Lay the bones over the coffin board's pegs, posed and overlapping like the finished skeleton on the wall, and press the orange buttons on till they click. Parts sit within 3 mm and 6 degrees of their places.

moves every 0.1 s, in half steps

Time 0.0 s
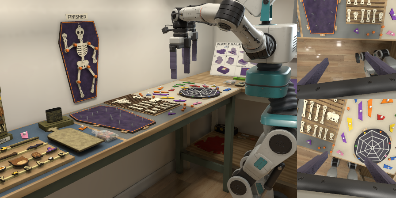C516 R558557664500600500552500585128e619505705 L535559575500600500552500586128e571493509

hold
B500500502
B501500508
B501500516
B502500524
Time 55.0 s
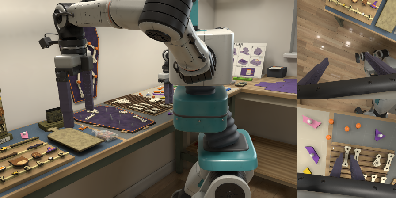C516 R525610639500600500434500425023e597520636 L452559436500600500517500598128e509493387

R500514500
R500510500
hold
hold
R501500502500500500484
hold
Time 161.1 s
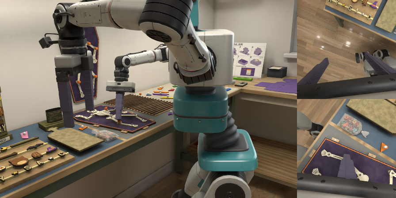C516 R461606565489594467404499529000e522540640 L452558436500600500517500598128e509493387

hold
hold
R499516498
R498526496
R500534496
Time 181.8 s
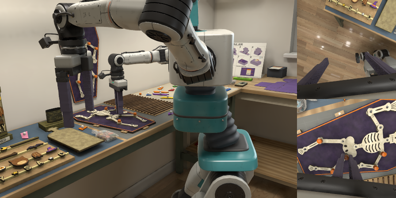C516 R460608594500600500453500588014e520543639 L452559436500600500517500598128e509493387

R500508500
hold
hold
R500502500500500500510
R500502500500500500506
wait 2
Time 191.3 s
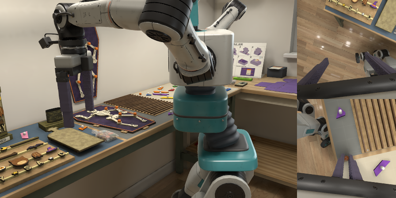C516 R553611633480597487453502588014e606487614 L452559436500600500517500598128e509493387

R429472506480496513500
R402470506474494516500
R382470503472492515500
R376470495473492514500
R376476484476492510500
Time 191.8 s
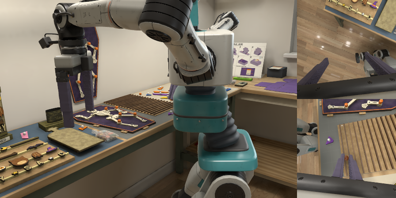C516 R524603633470588463446516583014e602501627 L452559436500600500517500598128e509493387

R380480470479492507500
R383482458483492502500
R387484449488494499500
R395488442495496498500
R403490440502498495500
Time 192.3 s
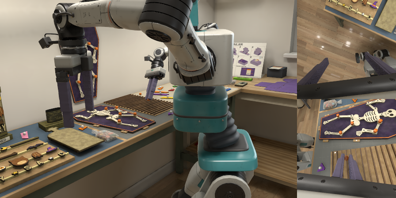C516 R494598620473583451441526577014e583514642 L452559436500600500517500598128e509493387

R411494438510500493500
R417498437514502493500
R427500439519506492500
R434502440522508491500
R440502441525508491500
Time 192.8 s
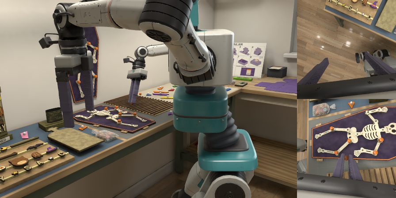C516 R473598603479592467446518582014e561531648 L452558436500600500517500598128e509493387

R442504440526510493500
R442504440527510495500
R440508441523508497500
R443512447517506498500
R446518454512504498500
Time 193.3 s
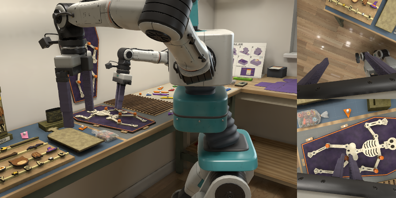C516 R457600588482598488452502588014e531547642 L452559436500600500517500598128e509493387

R456524464508504498500
R466528475
R479524486
R487514493
hold
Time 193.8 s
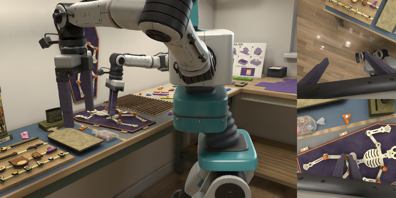C516 R450606583483598490453500588014e520552636 L452559436500600500518500598128e509493387

hold
hold
R500502500
R500504500
R502506499
R502510499
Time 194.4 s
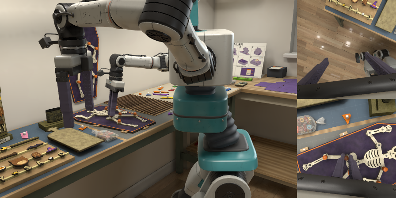C516 R450607583483598490453500588014e520552636 L452559436500600500517500598128e509493387

R500512500
R500510500
R500508500
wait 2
R500502500500500500510
R500502500500500500506
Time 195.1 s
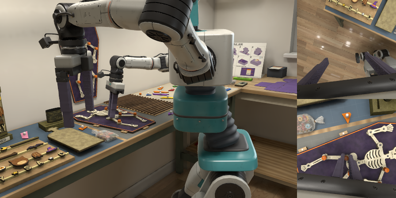C516 R450609583482598490453500588014e521553636 L452559436500600500517500598128e509493387

hold
hold
hold
hold
R497494499
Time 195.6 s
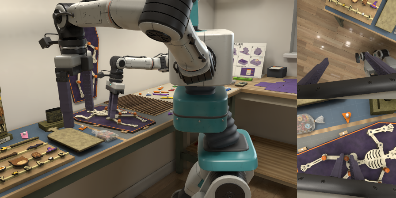C516 R450609583482598490453500588020e521553636 L452559436500600500517500598128e509493387

R496484497
R494480497
R490486494
R491492496
hold
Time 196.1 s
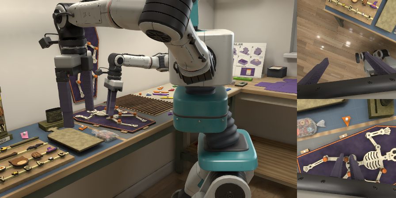C516 R449605582483598490453500588020e518552635 L452559436500600500517500598128e509493387

hold
R502500499500500500479
hold
R500502500
hold
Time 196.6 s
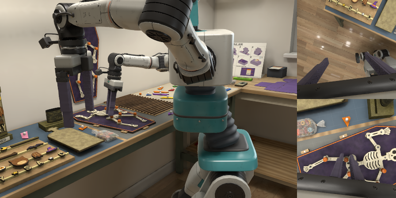C516 R449605582482598490453500588020e518552635 L452559436500600500517500598128e509493387

hold
hold
hold
R500504500
R500510500
hold
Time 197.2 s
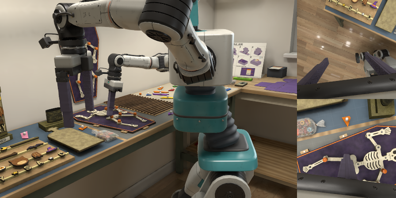C516 R449606582482598490453500588000e518552635 L452559436500600500517500598128e509493387

hold
hold
R500516500
R499526498e499502498
R500534500
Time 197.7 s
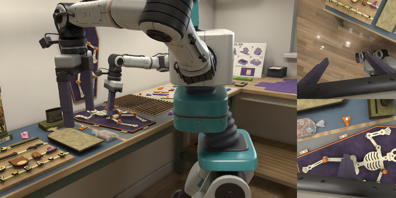C516 R448606582482598491453500588000e518552635 L453558436500600500518500598128e509493387

R500540500
R500542500
R500540500
R500530500
R500520500
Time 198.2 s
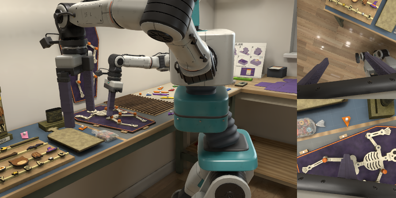C516 R448606582482598491453500588000e518552635 L453559436500600500517500598128e509493387

R501512502
R501504502
hold
R500504500
hold
hold
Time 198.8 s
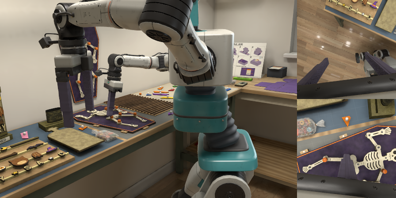C516 R448606582483598490453500588000e518552635 L452558436500600500517500598128e509493387

R500500500
R501492502
R504480512500504500500
R506468529500508500500
R514456561500516500500
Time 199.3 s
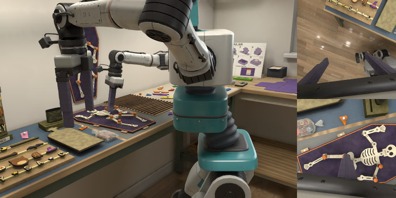C516 R450601586482598491457500590000e520550636 L452558436500600500517500598128e509493387

R521452591500526500530
R526466610500532500500
R528486618500534500500
R529498620500534500500
R529500620502534499500
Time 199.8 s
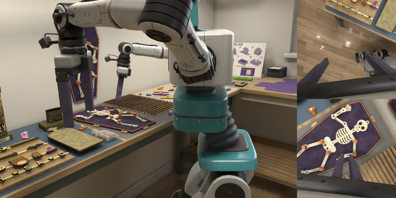C516 R457595617480598497487500599027e538542645 L452559436500600500517500598128e509493387

R529500620502536499500
R529502620500536500500
R528500623500534500500
R530500622502534499500
R529500620502536499500
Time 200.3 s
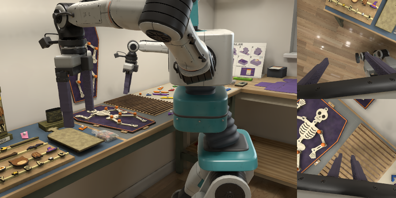C516 R465595651481598504520500598030e553536648 L452558436500600500517500598128e510493387

R529500620500536500500
R530500622500534500500
R529502620503534501500
R529502620503536501500
R529504620502536499500e482500500
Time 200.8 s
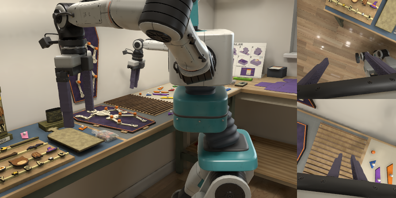C516 R474595684483598509551501586030e555534648 L452559436500600500517500598128e510493387

R529520620502534499500
R528534618503534501500
R524548602502530499500
R518550581502524499500
R510542549504514500500
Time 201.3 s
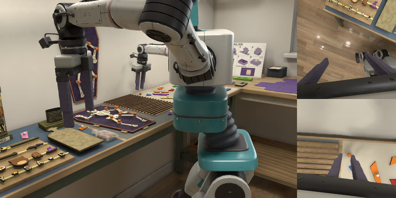C516 R481606710486598513572501569030e543538647 L452559436500600500517500598128e510493387

R503526523504506500500
hold
hold
hold
R500502500
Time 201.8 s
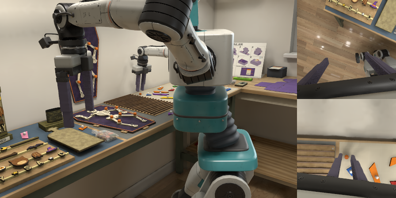C516 R481608712486598515573500568030e541539646 L452559436500600500517500598128e509493387

hold
R500506500
R498512501
R498520501
R500522500
